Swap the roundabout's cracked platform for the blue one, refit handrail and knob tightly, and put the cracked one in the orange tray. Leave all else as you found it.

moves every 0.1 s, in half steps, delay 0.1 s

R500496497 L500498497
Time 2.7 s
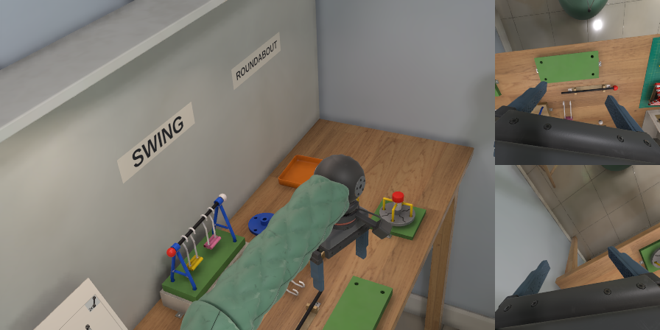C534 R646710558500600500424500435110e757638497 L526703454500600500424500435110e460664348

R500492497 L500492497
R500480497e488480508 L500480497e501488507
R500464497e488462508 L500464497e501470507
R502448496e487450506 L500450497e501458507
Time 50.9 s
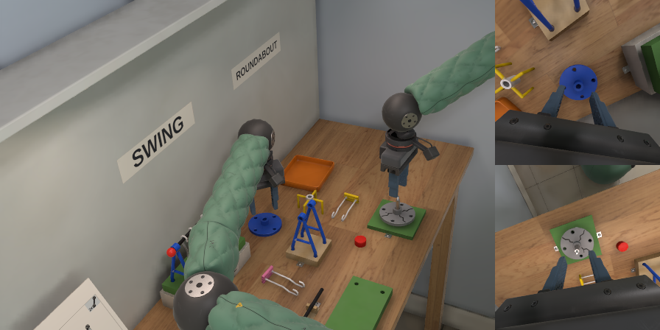C534 R572721538500600500442500419041e686610548 L489732543500600500403500474048e467683418

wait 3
R503498497
hold
hold
R500496497
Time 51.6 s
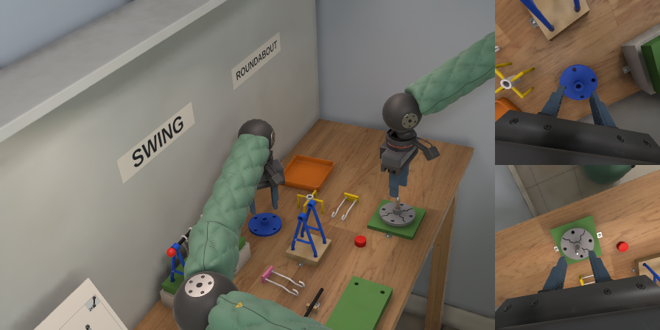C534 R573721538500600500442500419041e686610548 L489732543500600500404500474048e467682417

R500498497 L500498497
R502506499 L500506497
R502518499 L499518496
R502534499 L499530496
R503546497 L499534496
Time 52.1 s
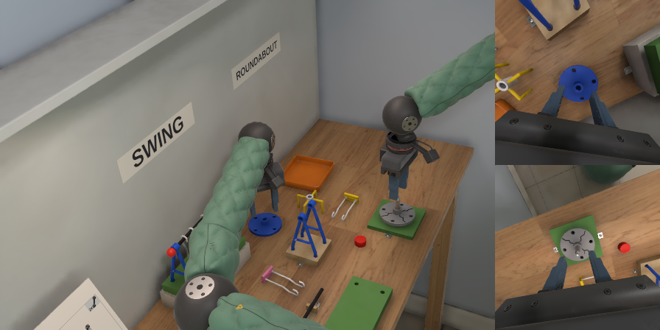C534 R572724538500600500442500419041e685611548 L488735543500600500404500474048e467684417

R503548497 L499530496
R502546496 L500520497
R500534497 L500510497
R500520497 L502504496
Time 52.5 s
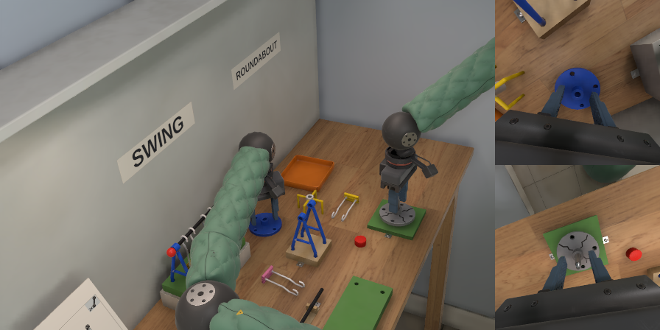C534 R573734538500600500442500419041e681614551 L488741543500600500404500474048e468687417

R502510499 L502502496
R500506497
hold
hold
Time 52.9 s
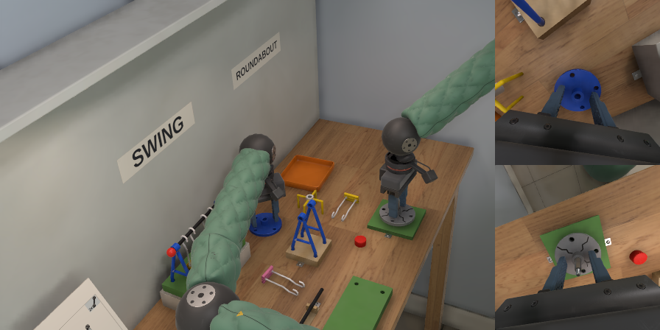C534 R573737538500600500442500419041e679615552 L488742542500600500404500474048e468688417

hold
R503496497501500502471 L500496497500500500465
hold
hold
hold
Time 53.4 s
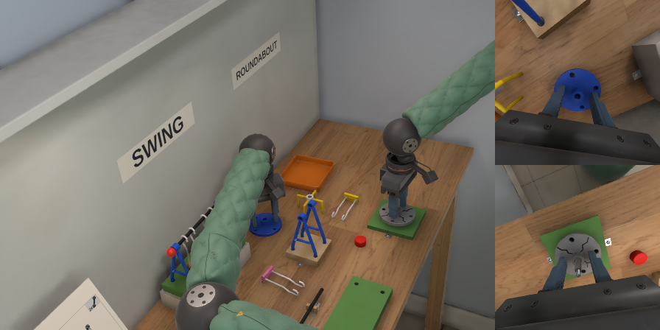C534 R573737538500600500442500419034e680615552 L488742542500600500404500474035e468688417

hold
hold
R500490500502500499492
R500480500
R502468499
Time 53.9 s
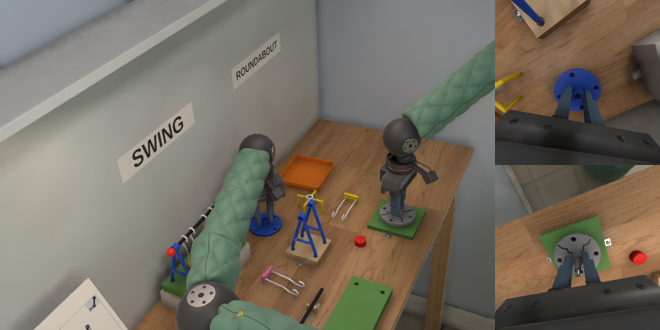C534 R573737538500600500442500419020e679615552 L488742542500600500404500474021e468688417

R502454499500500500500
R502446499
R502444499
R500444500
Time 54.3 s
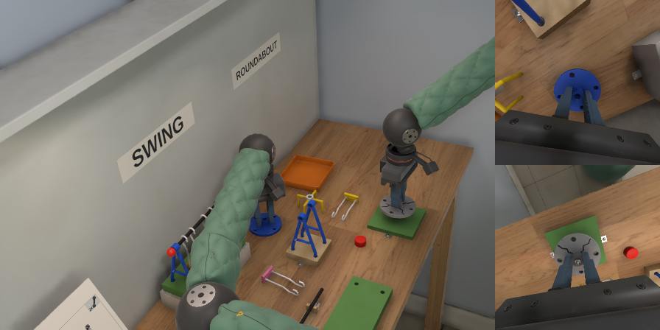C534 R573730538500600500442500419020e683613550 L488742542500600500404500474021e468688417

R498446501
R485450516
R462462538
R440474562
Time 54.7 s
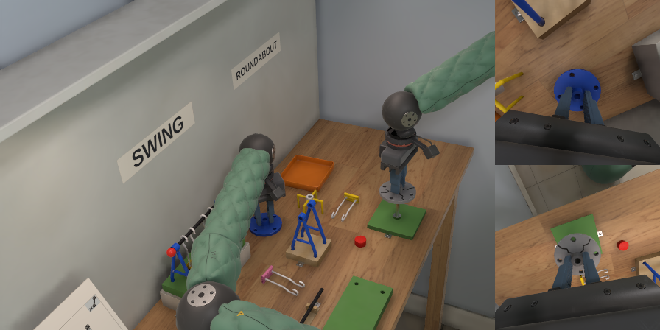C534 R572719539500600500442500419020e686610548 L488742542500600500404500474021e468688417

R428482576
R423488583 L502490499
R425492581501498502500 L502480499
R428494581 L505466496
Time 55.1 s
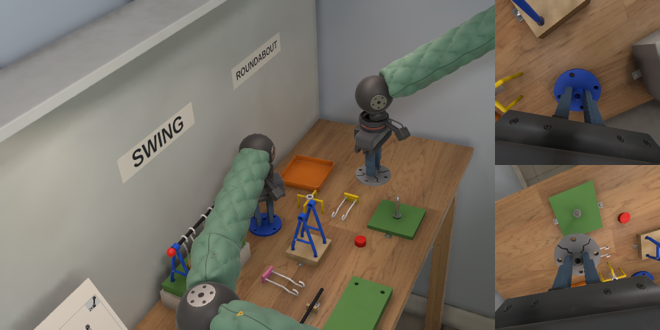C534 R558716554501600500442500419020e673607550 L488742542500600500404500474021e468688417

R428494581 L510452496500498500500e508478512
R425496581 L527440495500496500500e510472518
R425498581 L556430494500494500500e514470522
R423502583 L581432493500492500500
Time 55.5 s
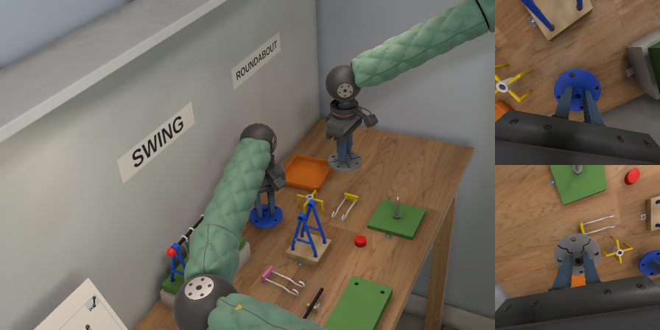C534 R542716572501600499443500418020e657608553 L490733542500600500404500472021e467683417

R428504579 L596444491500490500500
R436504569 L604458492499490498500
R449502555501498502500 L607466492499490498500
R465500539 L611472491500490500500e530494535
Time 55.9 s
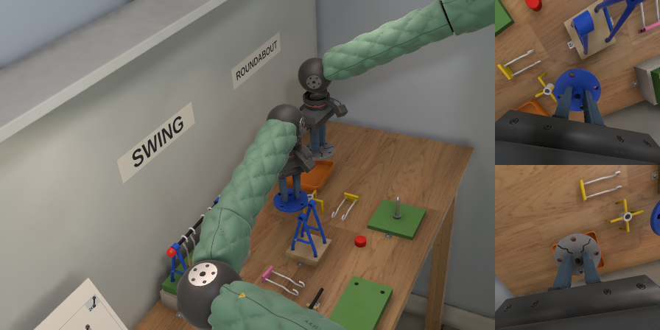C534 R527717588501600499443500418020e640612555 L509722541500600500406500466021e470679421

R480500523 L610476489500488500500
R489500512 L613480489502488499500
R494498505 L611486491502488499500
R496498501 L610490492500490500500
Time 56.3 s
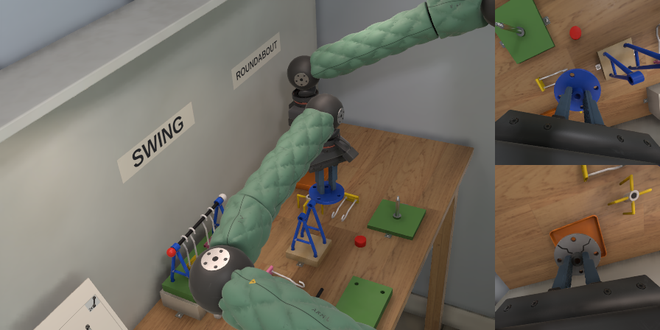C534 R521718594500600500443500418020e634614556 L532718540500600500409500459021e475677427

L613492492499490498500e548504546
Re477510504 L608496491499490498500
R500496497 L608498491500490500500e548508543
L594506490500492500500e544512539
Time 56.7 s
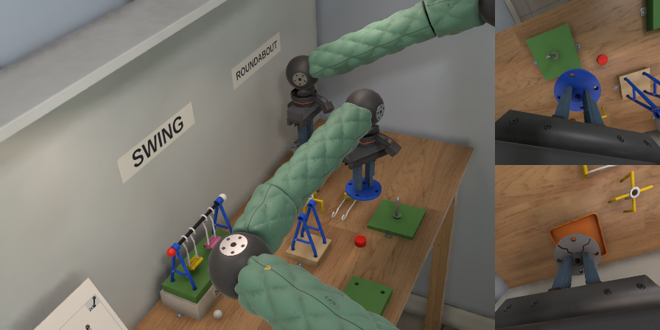C534 R521718595500600500443500418020e633613556 L554716539500600500412500452021e483677435

L570498495
L547506493
L530506495502498499500
L517504496
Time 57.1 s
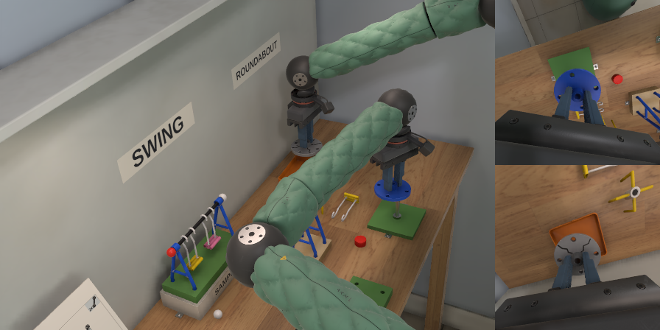C534 R521718595500600500443500418020e632614556 L570718538500600499414500449021e490678441

L510502496
hold
L503500497
hold
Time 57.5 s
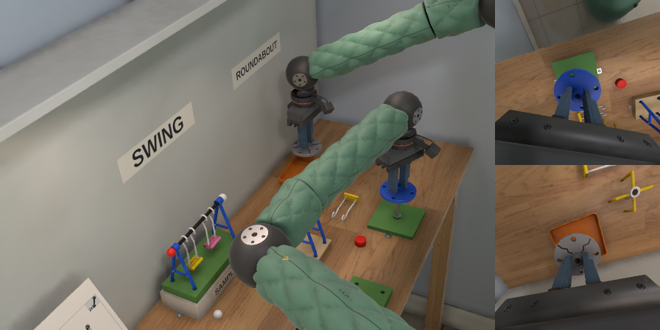C534 R521718595500600500443500418020e632614556 L572719538501600500415500448021e491679442

hold
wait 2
L502500496
L502504496
L502508496498500501500
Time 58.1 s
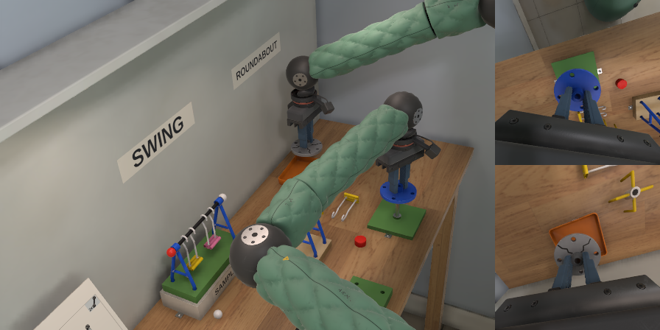C534 R521718595500600500443500418020e633614556 L573720538501600500415500448021e491679442

L500508497
L500508497
L500508497
L500508497
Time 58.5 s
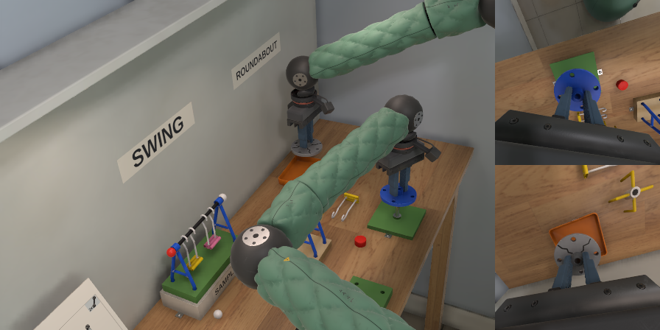C534 R521718595500600500443500418020e632614556 L572722537500600499415500448021e491680442

L500508497
L500508497
L500508497
L502508499
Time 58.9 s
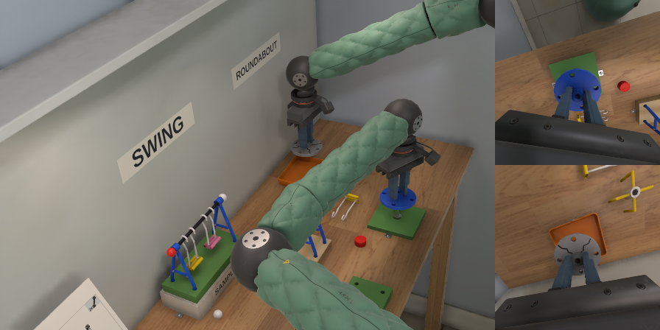C534 R521718595500600500443500418020e632614556 L572725537500600499415500448021e491682442

L500508497
L502508496
L500508497
L500510497
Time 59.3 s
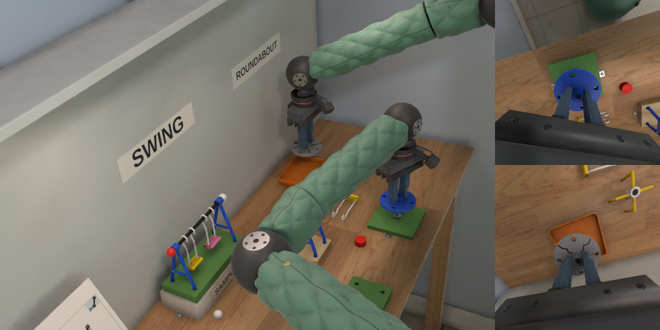C534 R521718595500600500443500418020e633614556 L573727537500600499415500448021e491683442

L500510497
L502510496
L500508497
L500508497
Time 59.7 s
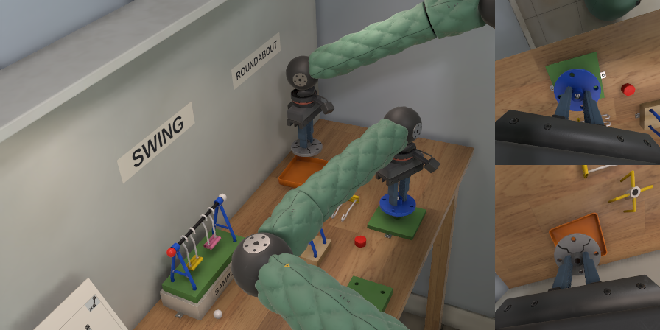C534 R521718595500600500443500418020e633614556 L572730537500600499415500448021e491684442

L500508497
L500508497
L500508497
L500508497
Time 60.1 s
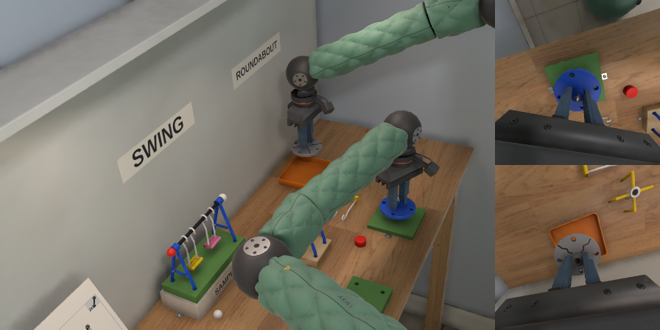C534 R521718595500600500443500418020e632614556 L572732537500600499415500448021e491686442

L500508497
L500508497
L500510497
L500510497
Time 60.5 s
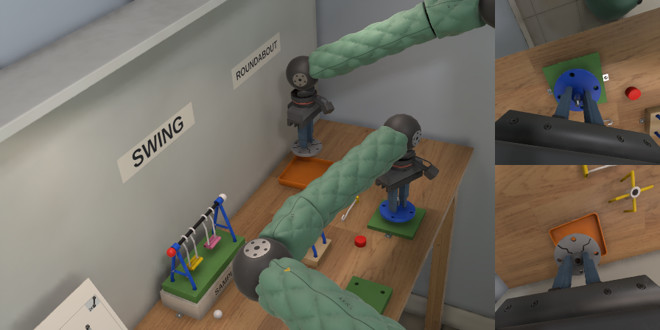C534 R521718595500600500443500418020e632614556 L572735537500600499415500448021e491687441

L500508497
L500506497
hold
hold
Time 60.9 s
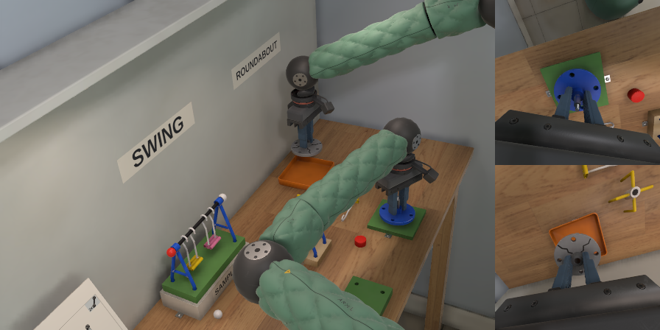C534 R521718595500600500443500418020e632614556 L572737537500600499415500448021e491689441

hold
L502498496501500502530
hold
hold
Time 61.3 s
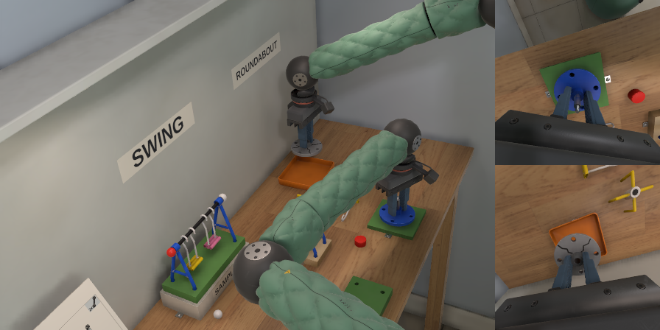C534 R521718595500600500443500418020e632614556 L573737537500600500415499448036e491689441

hold
L502492499e505500503
L502482499e503490503
L500468497
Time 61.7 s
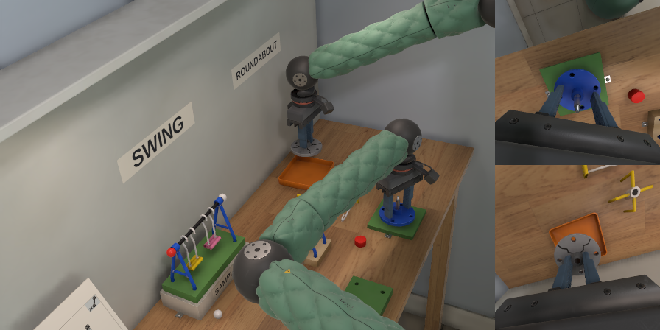C534 R521718595500600500443500418020e632614556 L573737537499600500415499448051e491688441

L500454497
L499438498
L494432500
L476434505500504500500
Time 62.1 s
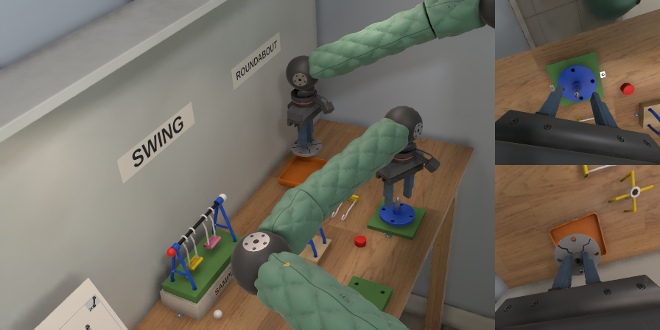C534 R521718595500600500443500418020e633614556 L572727537499600500415499448051e491683442

L438452517500508500500
L407472528502512499500
R500496497 L392490531502516499500e477494480
Re484512506 L389500530500518500500
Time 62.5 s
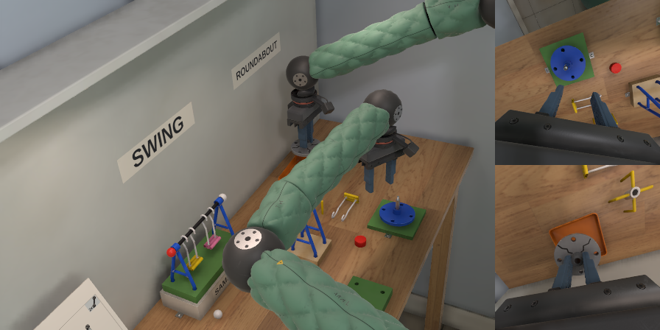C534 R521718595500600500443500418020e632614556 L559719542500600500411500454051e488679439

L392506531500518500500e484502485
L396514530500518500500e492512494
L396510532501518502500e493504492
L403516526501516502500e497510497
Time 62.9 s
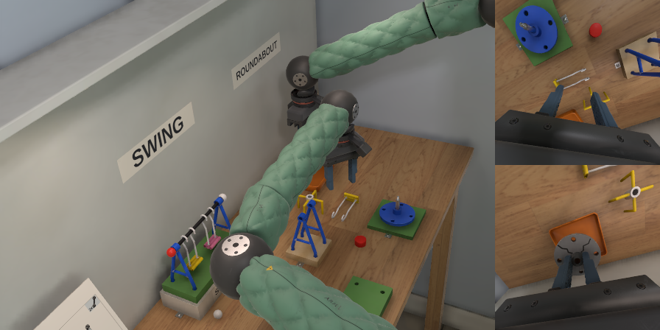C534 R521718595500600500443500418020e633614556 L536721549501600500406500466051e483678435

L421514521501512502500e504510505
L448510513e507510505
L468506509501504502500e509508508
L480504504
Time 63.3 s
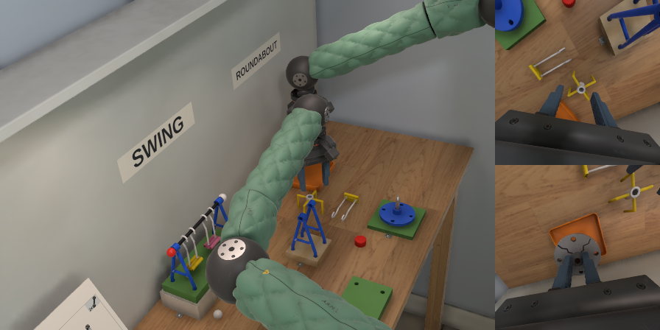C534 R521718595500600500443500418020e633614556 L521724553500600500404500472051e481678433

L490504501
L494500500
hold
hold
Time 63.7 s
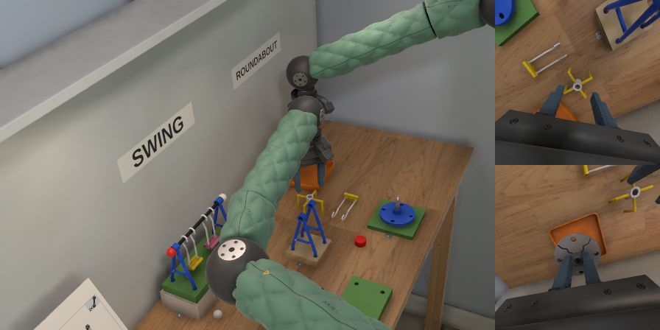C534 R521718595500600500443500418020e633614556 L519726554500600500404500473051e481679433

hold
L500508497
L500520497
L500534497
L500540497
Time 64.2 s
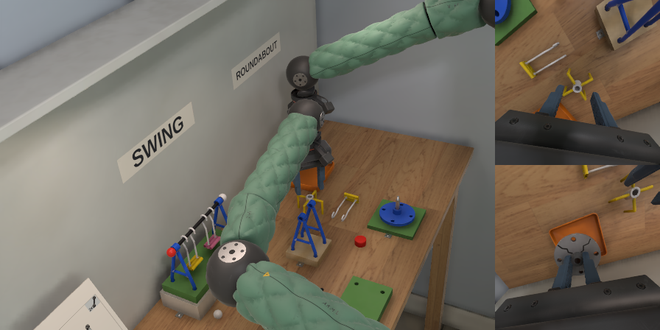C534 R521718595500600500443500418020e633614556 L519729554500600500404500473051e481680433

L500534497
L500524497
L500512497
L502508496
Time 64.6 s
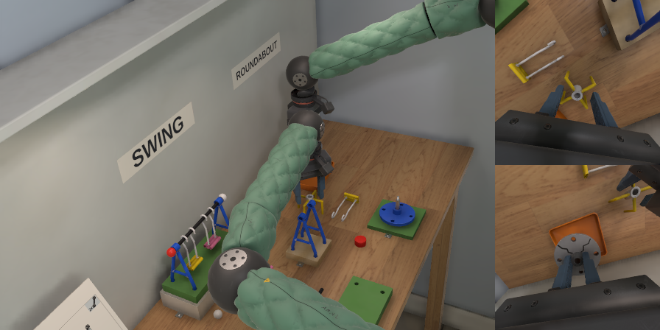C534 R521718595500600500443500418020e633614556 L519736554500600500404500473051e481684433

hold
hold
hold
L500496497500502500466
hold
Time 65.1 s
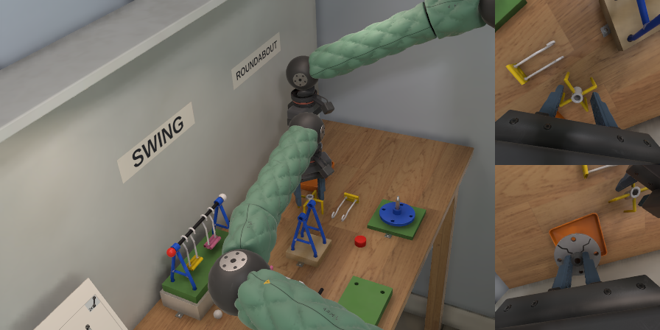C534 R521718595500600500443500418020e633614556 L519737554500600500404500473051e481685433

hold
L502496499
hold
hold
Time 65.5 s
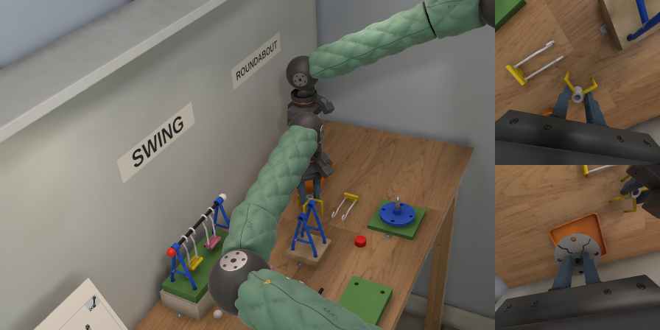C534 R521718595500600500443500418020e633614556 L519737554500600500403500474027e481685433

L500494497
L500486497
L502476496e510490512
L509460495
L521448490
